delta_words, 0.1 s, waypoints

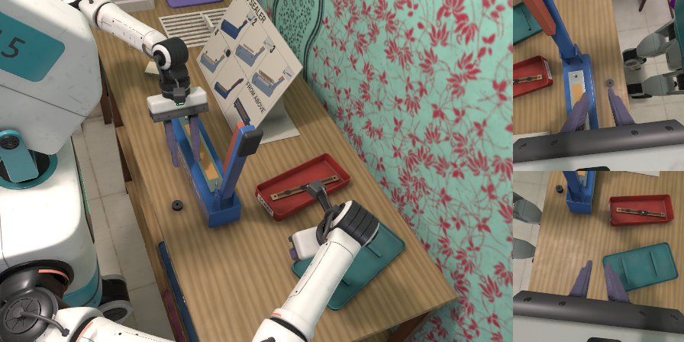R 184 864 517, -13 93 35, 93 0 36, 29. L -83 895 776, 15 93 -34, -92 1 -39, 42. Base. Camera 1028, 8 76 64, 100 -10 0

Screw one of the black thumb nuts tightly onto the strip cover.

R away 1 tipaway 0 L left 15 down 16 near 39 cw 1 B500500500
